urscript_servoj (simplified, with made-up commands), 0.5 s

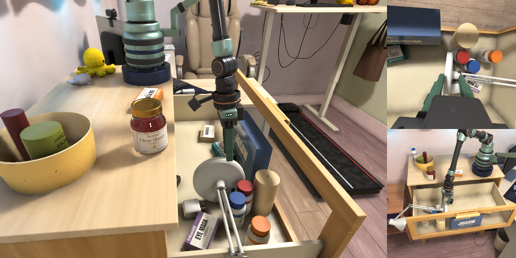R joints -34 58 105 7 -52, 349 238 181, 14 10 -99, 99 -7 14, 31. Camera 819 94 561, -84 8 -53, 9 100 1
servoj([-0.5976, 1.0043, 1.8368, 0.1283, -0.9077])
rq_move(155)

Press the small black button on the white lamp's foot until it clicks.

servoj([-0.6047, 1.1691, 1.7171, 0.0836, -0.9007])
